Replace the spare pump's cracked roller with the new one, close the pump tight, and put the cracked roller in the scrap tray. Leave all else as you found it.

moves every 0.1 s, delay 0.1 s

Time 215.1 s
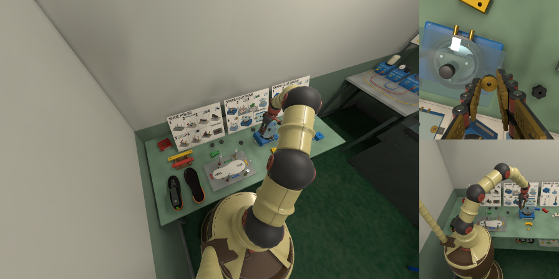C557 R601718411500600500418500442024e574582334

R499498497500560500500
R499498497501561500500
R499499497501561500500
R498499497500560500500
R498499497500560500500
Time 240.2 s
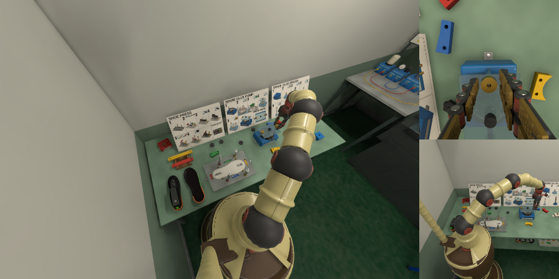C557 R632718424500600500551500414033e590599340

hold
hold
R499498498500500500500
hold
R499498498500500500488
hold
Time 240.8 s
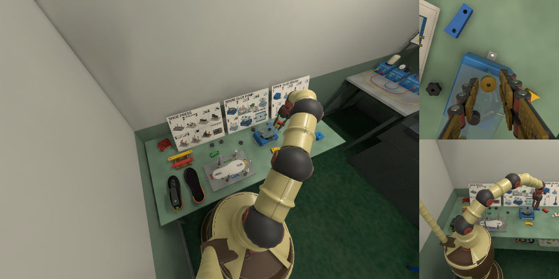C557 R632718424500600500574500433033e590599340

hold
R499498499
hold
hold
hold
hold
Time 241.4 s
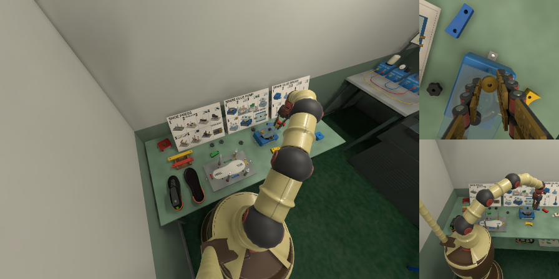C557 R632718424500600500574500433024e590599340

R500497498500506500495
R500497498500527499500
R500497498501548499500
R500497497501558499500
R500497497501560500500
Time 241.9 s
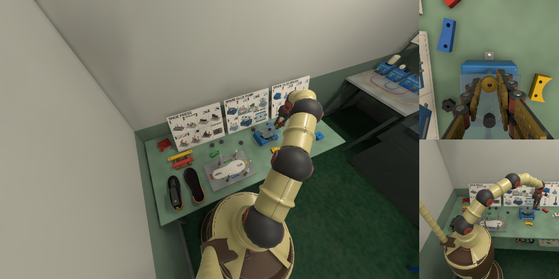C557 R632718424501600500524500403024e590599340

R500497497501560500500
R500498497501560500500
R499498498500560500500
R499498498500560500500
R499498498501560499500
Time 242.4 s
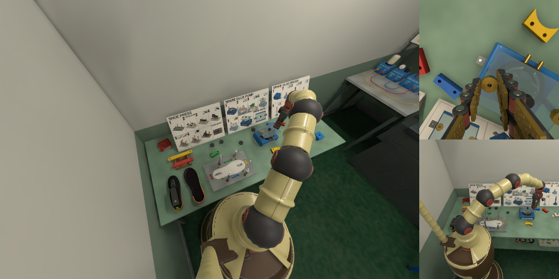C557 R632718424500600499431500427024e590600340

R499498498501560499500
R499498498501560500500
R499498498501560500500
R499498498501560500500
R499498498501560500500
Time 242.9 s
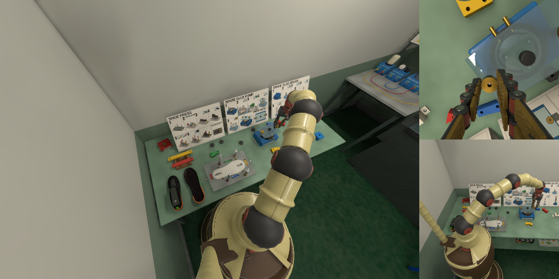C557 R632718424500600499408500540024e590600340

R499498498501559500500
R500498499501559500500
R500498499501560500500
R500498499501560499500
R500498499501560499500
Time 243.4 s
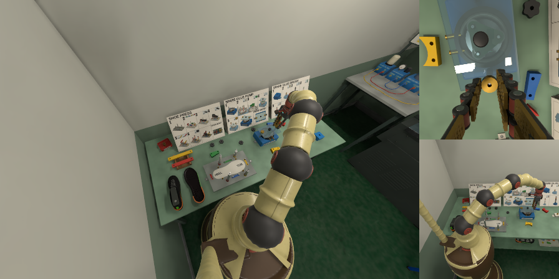C557 R632718424499600499483500599024e590600340

R500498499501560499500
R500498499501560499500
R500498498501559499500
R500498498502559499500
R500498498501560499500
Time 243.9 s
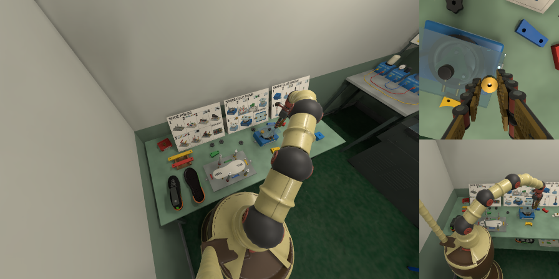C557 R632718424499600500580501560024e590600340

R500498498501560499500
R500498498501554499500
R500497498500533499500
hold
hold
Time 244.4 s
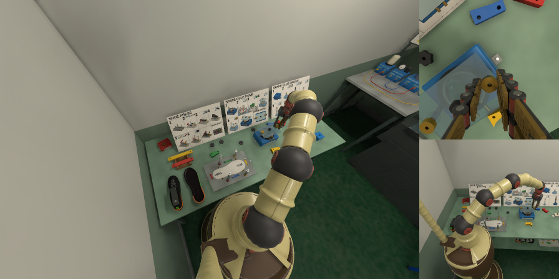C557 R632718424500600500598500479024e590600340

R499498498500500500500
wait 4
R499498498500500500500
hold
hold
hold
R499498498500500500514
R499498498500500500509
hold
hold
hold
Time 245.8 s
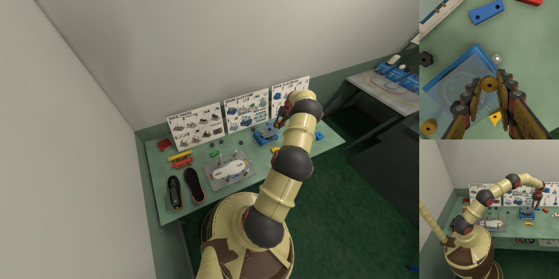C557 R632718424500600500598500478025e590600340

hold
R499497499500492500500
R499497499500470499500
R500498498500450500500
R500498498500442500500
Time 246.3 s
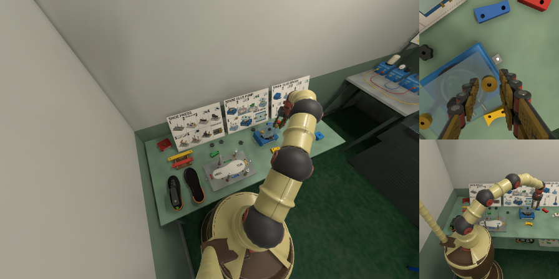C557 R632718424500600500600500508033e590600340

R500498498500440500500
R499497499499440500500
R499498498499440500500
R499498499499440500500
R499498498499441500500
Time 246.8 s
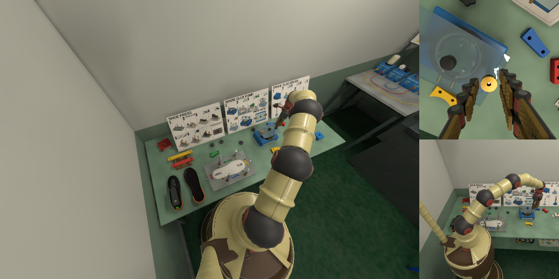C557 R632718424500600500548500588033e590600340

R499497498500441500500
R499498498500440501500
R499498498499440500500
R499498499499441500500
R499498499499441500500
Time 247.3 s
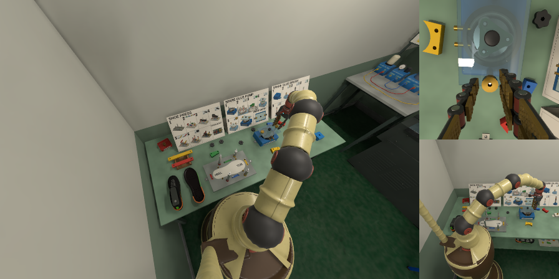C557 R632718424499600500443500582033e590600340

R499498499499440500500
R499498498500440500500
R499497498500440500500
R500497498499440500500
R499498499499441500500
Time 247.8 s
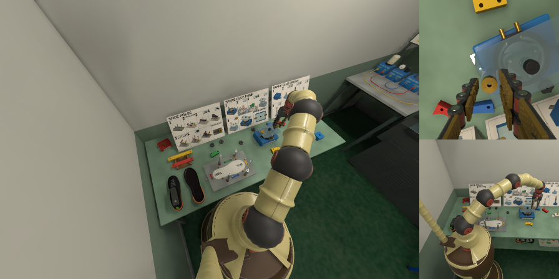C557 R632718424500600499401500486033e590600340

R499499499500441500500
R499498499500440500500
R499497498499440500500
R499497498499440500500
R499498499500441500500
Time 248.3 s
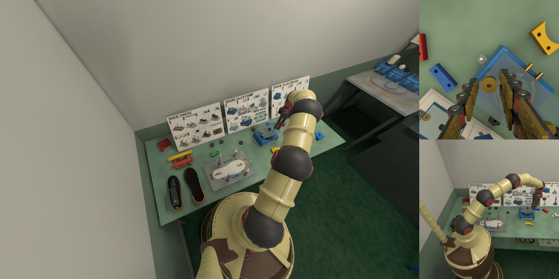C557 R632718424501600499468500405033e590600340

R499498499500441500500
R499498498500440500500
R499498498499447500500
R499497498500470500500
R499497499500490500500
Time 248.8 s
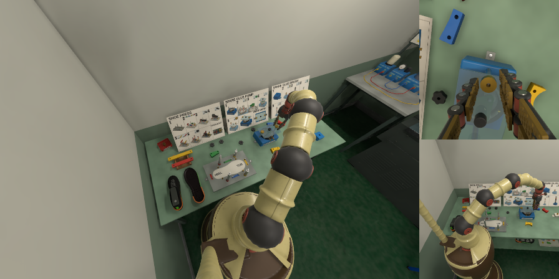C557 R632718424501600500568500427033e590599340

hold
hold
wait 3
R499497498
hold
hold
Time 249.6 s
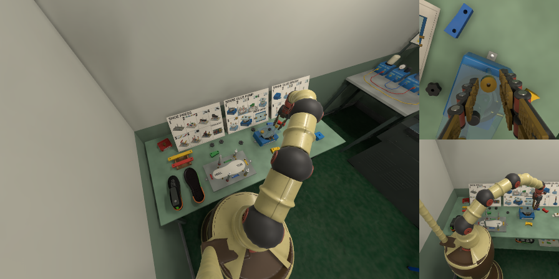C557 R632718424500600500574500433033e590599340

hold
R499498498500500500488
hold
hold
hold
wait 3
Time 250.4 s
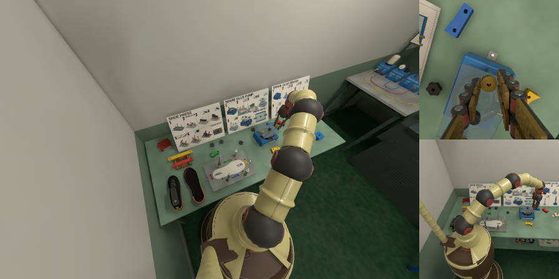C557 R632718424500600500574500433025e590599340

R500497497500500500495
R500497498500508500500
R500498498500530499500
R500498497501550499500
R500498497501558499500
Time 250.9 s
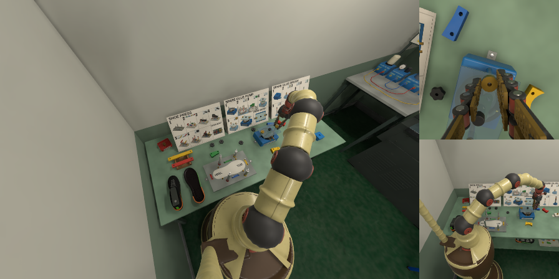C557 R632718424500600500560500420024e590599340

R500498497500560500500
R500498497500560500500
R500498497501561500500
R500498497501561500500
R500498497501560500500
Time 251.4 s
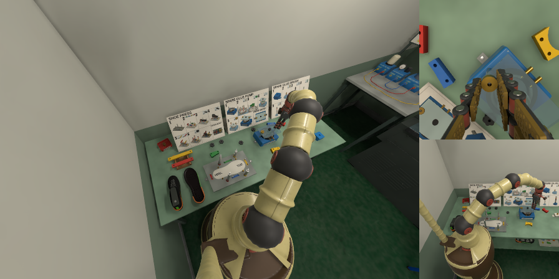C557 R632718424500600500457500410024e590599340

R499498497500560499500
R499498497500561499500
R499498497500561500500
R499498497501560500500
R499498497501560500500
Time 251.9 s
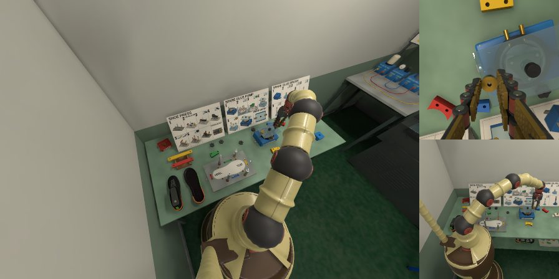C557 R632718424500600499400500498024e590600340

R499498497501560500500
R499498497500561500500
R499498497500561500500
R499498498501560500500
R499498498501560500500
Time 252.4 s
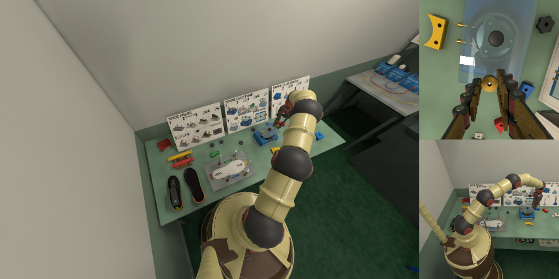C557 R632718424499600499454500589024e590600340

R499498498501560500500
R499498498501560499500
R499498498501560499500
R499498498501560499500
R500498498501560500500
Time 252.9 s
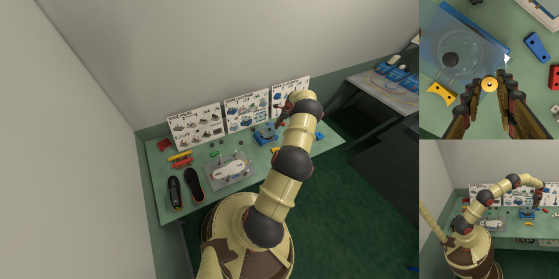C557 R632718424499600500559500581024e590600340

R500498498501560500500
R500498498501560499500
R500498498500552499500
R500498498500530499500
R500497498500510499500
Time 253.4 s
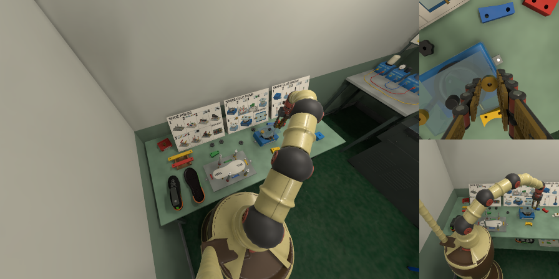C557 R632718424499600501598501482024e590599340

hold
hold
R499498498500500500500
hold
hold
hold
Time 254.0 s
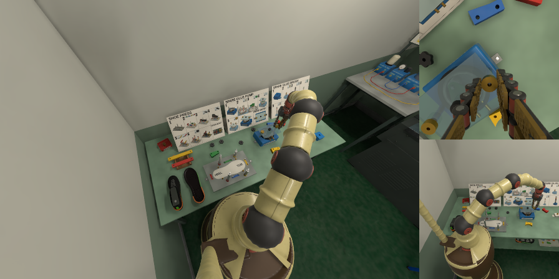C557 R632718424500600501598501478024e590599340

R499498498500500500500
hold
hold
hold
R499498498500500500514
R499498498500500500509
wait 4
R499497499500498500500
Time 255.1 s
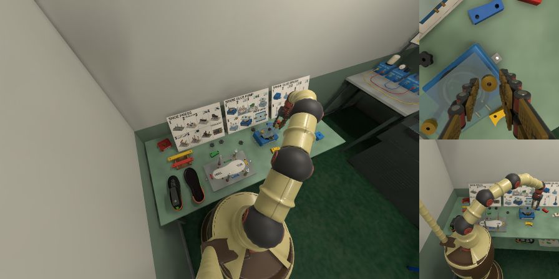C557 R632718424499600500597501478033e590599340

R499497499500479499500
R500498498500456499500
R500498498500443500500
R500498498499441500500
R499497499499440500500
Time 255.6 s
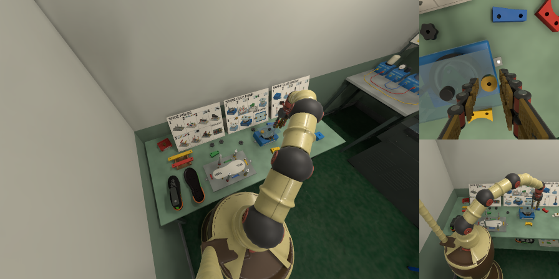C557 R632718424500600501595500531033e590599340

R498498499499440500500
R499498498500440500500
R499498498499440500500
R499497498499441500500
R499498499499441501500
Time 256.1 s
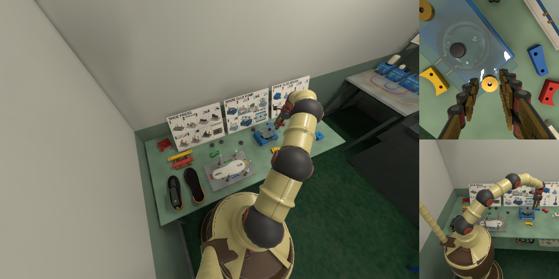C557 R632718424500600500515500599033e590599340

R500498498499440501500
R500498498500440500500
R499498499500440500500
R498498498499441500500
R499498499499441500500
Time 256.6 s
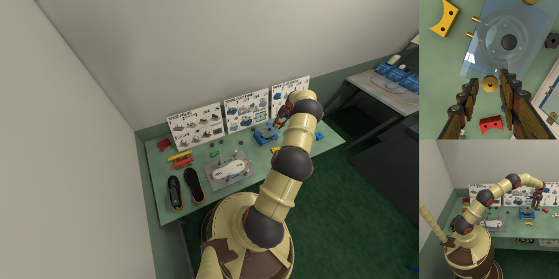C557 R632718424499600500418500557033e590600340

R499498499500440500500
R499498498500440500500
R499497498500440500500
R499497499499440500500
R499498499499441500500
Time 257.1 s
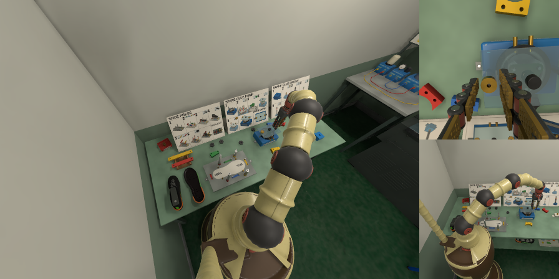C557 R632718424500600500412500452033e590600340

R499498499500441500500
R499498498500440500500
R499497498500440500500
R499498498500440500500
R500498499500441500500
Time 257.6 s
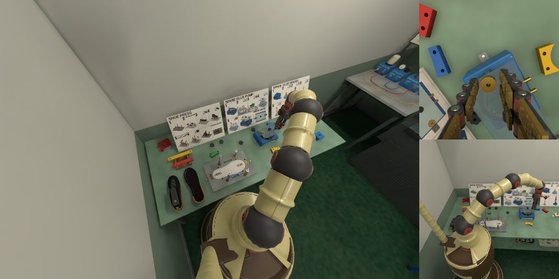C557 R632718424500600500503500400033e590599340

R499498499499442500500
R499497499499460500500
R499497498500484500500
R499498498
hold
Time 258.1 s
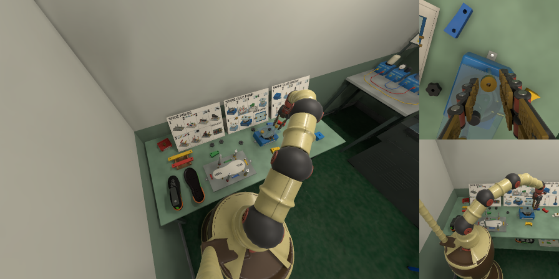C557 R632718424500600500574500433033e590599340

R499498499500500500488
hold
hold
hold
hold
